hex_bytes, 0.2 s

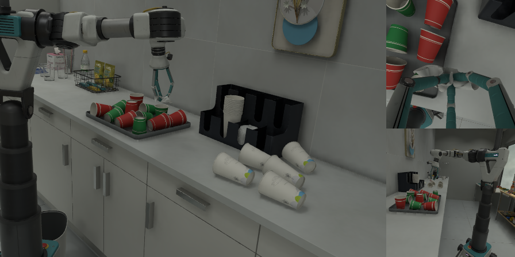R -108 402 1628, 11 98 15, 48 8 -87, 2, tips 0 -4 200, 7 6 201, -7 5 199. Base. Camera 1486, 2 31 95, 100 -8 0

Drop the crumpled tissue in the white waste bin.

6405697AC81081373CEA9800800800800800800800800800800800800
